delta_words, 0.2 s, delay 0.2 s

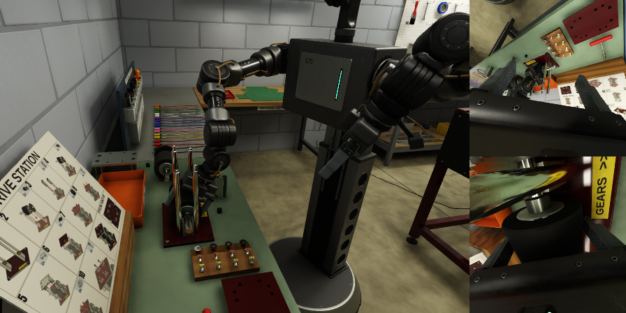R -141 573 788, -48 87 -12, 84 50 21, 109. L 225 271 555, -39 88 25, -54 0 -84, 100. Camera 1394, 2 43 90, 100 -4 0

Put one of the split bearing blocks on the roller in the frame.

R right 15 up 25 away 3 L left 17 down 10 away 21 tipnear 3 cw 9 tipleft 4 close 40
